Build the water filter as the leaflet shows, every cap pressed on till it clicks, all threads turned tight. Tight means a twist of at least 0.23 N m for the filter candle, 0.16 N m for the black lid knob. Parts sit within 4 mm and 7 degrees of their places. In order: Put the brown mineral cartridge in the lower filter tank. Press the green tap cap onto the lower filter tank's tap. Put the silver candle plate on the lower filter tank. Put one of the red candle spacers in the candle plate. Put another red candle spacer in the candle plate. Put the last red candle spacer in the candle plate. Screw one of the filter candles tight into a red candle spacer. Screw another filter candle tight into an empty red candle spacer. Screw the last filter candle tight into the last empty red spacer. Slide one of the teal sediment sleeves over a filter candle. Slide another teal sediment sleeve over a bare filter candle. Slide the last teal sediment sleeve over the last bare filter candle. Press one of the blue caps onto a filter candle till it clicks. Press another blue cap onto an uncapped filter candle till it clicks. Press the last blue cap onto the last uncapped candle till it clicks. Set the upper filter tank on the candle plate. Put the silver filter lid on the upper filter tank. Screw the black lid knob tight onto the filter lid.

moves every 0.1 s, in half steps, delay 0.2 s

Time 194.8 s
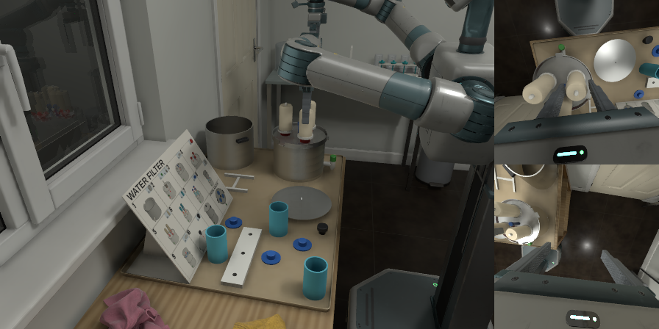C529 R567601663500600500526500596128e647558679 L549638579500600500480500402060e532564496

hold
hold
L502498496500514500500
L502498496500556500492
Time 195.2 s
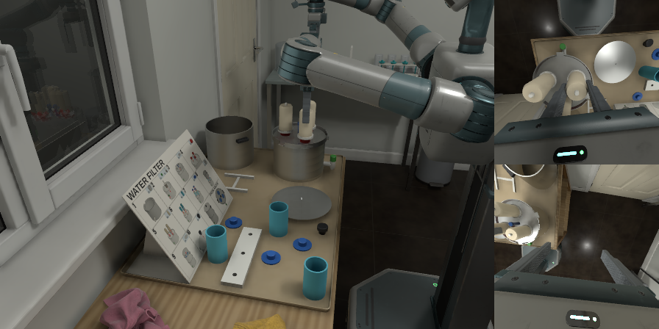C529 R567601663500600500526500596128e647558679 L549638580500600500482500402049e532564496

L502498496500600500500
L502498496500632500500
L501498494500644500500
L501498494500646500500
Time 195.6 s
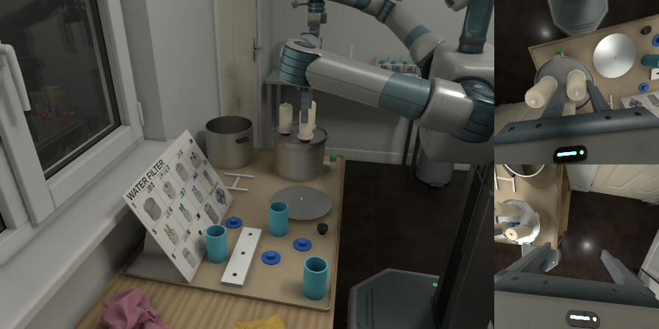C529 R567601663500600500526500596128e647558679 L549638580500600500459500409049e531566496

L501498494500646500500
L501498494500646500500
L501498494500646500500
L501498494500648500500
